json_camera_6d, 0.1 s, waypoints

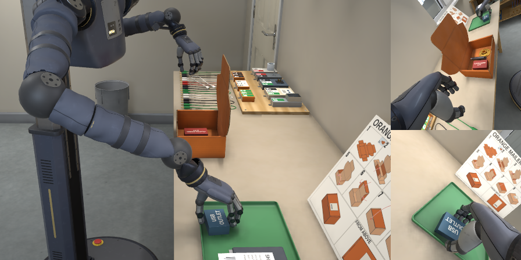R 52 222 1093, -3 92 39, 99 -3 15, 58, tips 15 10 125, 21 84 126, 4 83 126, -13 82 121, -27 83 111. L -34 -239 1734, -2 92 40, -72 -29 63, 38, tips 15 -20 124, 21 -74 125, 4 -74 125, -13 -74 122, -27 -76 109. Base. Camera 1505, 3 -92 -40
{"right": {"position": [0.052, 0.222, 1.093], "rotation": [-0.149, -0.393, 0.908, 0.988, -0.035, 0.148], "gripper": 0.058, "thumb": [0.015, 0.010, 0.125], "index": [0.021, 0.084, 0.126], "middle": [0.004, 0.083, 0.126], "ring": [-0.013, 0.082, 0.121], "little": [-0.027, 0.083, 0.111]}, "left": {"position": [-0.034, -0.239, 1.734], "rotation": [-0.697, 0.274, -0.663, -0.717, -0.294, 0.632], "gripper": 0.038, "thumb": [0.015, -0.020, 0.124], "index": [0.021, -0.074, 0.125], "middle": [0.004, -0.074, 0.125], "ring": [-0.013, -0.074, 0.122], "little": [-0.027, -0.076, 0.109]}, "base": [0.000, 0.000, 0.000]}

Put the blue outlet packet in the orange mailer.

{"right": {"position": [0.053, 0.223, 1.092], "rotation": [-0.149, -0.393, 0.908, 0.988, -0.035, 0.148], "gripper": 0.047, "thumb": [0.015, 0.015, 0.125], "index": [0.021, 0.078, 0.126], "middle": [0.004, 0.075, 0.126], "ring": [-0.013, 0.076, 0.121], "little": [-0.028, 0.088, 0.109]}, "left": {"position": [-0.034, -0.239, 1.735], "rotation": [-0.703, 0.267, -0.659, -0.711, -0.297, 0.638], "gripper": 0.038, "thumb": [0.015, -0.021, 0.124], "index": [0.021, -0.074, 0.125], "middle": [0.004, -0.074, 0.125], "ring": [-0.013, -0.074, 0.121], "little": [-0.027, -0.077, 0.109]}, "base": [0.000, 0.000, -0.001]}
